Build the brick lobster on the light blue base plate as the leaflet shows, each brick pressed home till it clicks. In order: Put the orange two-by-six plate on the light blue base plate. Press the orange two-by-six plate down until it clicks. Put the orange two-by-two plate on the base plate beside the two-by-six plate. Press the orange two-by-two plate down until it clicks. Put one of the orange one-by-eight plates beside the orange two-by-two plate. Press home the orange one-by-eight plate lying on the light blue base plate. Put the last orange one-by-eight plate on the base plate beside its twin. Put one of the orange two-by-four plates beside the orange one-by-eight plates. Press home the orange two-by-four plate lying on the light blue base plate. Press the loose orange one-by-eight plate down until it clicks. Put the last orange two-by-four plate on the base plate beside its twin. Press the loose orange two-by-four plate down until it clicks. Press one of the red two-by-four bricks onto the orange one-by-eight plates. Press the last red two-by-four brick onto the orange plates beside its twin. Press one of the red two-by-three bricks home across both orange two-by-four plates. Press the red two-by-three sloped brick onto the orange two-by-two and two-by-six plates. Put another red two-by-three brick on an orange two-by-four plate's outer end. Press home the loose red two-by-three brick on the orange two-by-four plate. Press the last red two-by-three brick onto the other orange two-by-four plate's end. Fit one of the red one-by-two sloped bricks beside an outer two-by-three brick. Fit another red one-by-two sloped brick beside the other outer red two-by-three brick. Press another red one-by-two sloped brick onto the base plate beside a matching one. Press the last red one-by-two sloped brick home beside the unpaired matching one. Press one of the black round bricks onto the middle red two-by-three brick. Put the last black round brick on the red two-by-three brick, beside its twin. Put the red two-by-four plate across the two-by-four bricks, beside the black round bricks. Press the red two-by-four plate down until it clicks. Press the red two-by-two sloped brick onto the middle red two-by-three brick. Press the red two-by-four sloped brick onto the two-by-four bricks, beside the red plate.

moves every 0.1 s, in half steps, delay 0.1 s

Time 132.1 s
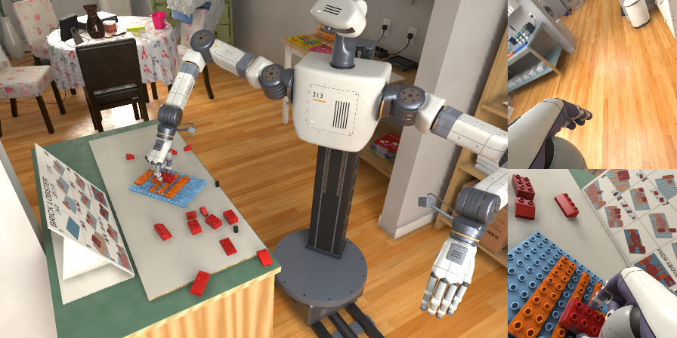C535 R411710533500600500458500409019t515522624i515569625m507545563r490543556l478542551e446620621 L600688392500600500557500582096t515512623i521394624m504394625r487393622l472396602e677645465

R515454463502498501500t500478500i500523500m500498507r500498506l501497503
R532458425504496501500t501483500i500518500m500499507r500500505l500498506
R541470400504496501500m500500506r500499503
R545482389504496501500r500500502l500500503
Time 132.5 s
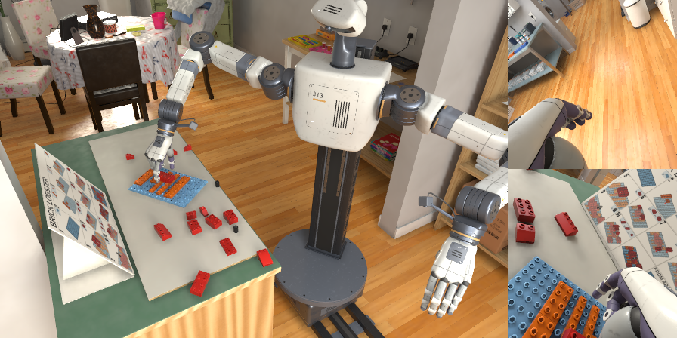C535 R416700523499600502460502408051t515502624i515592625m507543570r490542562l479539556e445621620 L600688392500600500557500582096t515512623i521394624m504394625r487393622l472396602e677645465

R545488384505496503500r500500502l500500502
R547490384505496503500m499500501r500500502
R548492386505496503500r500500502l501500502
R547494384505494503500m500500501e465560385
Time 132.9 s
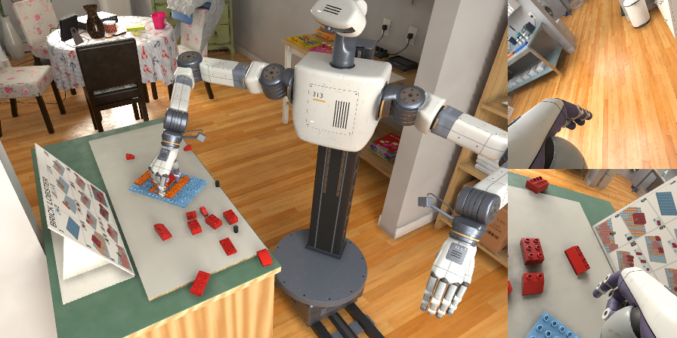C535 R425698498498600506462505407052t515501624i515592625m506543574r490541564l478539558e434634603 L600688392500600500557500582096t515512623i521394624m504394625r487393622l472396602e677645465

R549498383r500499502
R547498384503496503500
R548502386505496503500
R548502386505494503500
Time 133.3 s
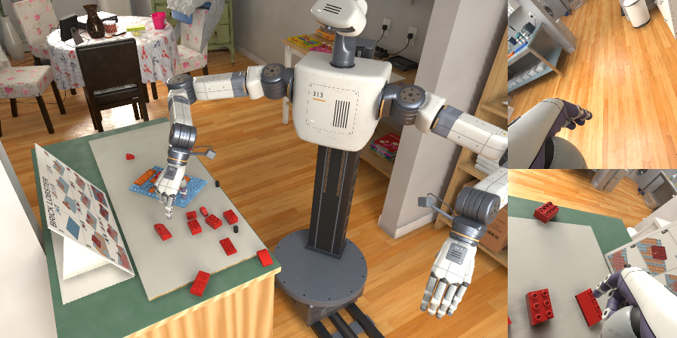C535 R435697474496600509466507406052t515501624i515592625m506543574r490540566l479539560e428646578 L600688392500600500557500582096t515512623i521394624m504394625r487393622l472396602e677645465

R548502386505496503500e516526376
R548504386503496503500e526518375
R549506383503496503500e537512374
R547508388503496503500
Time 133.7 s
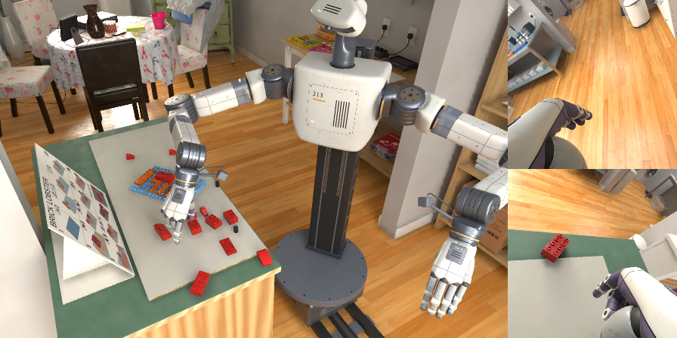C535 R445698449494599512469510406052t515501624i515593625m506543574r490540566l479539560e431652549 L600688392500600500557500582096t515512623i521394624m504394625r487393622l472396602e677645465

R546510392503496503500
R543514399
R537518413501498502500
R527518431501498502500
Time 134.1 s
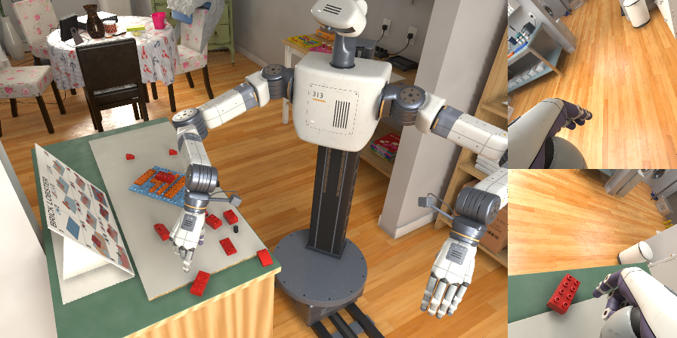C535 R454700426493599515471512405052t515501624i515593625m506543574r490540566l479539560e442654525 L600688391500600500557500582096t515512623i521394624m504394625r487393622l472396602e677645465

R517520454
R510520475
R504514491
hold
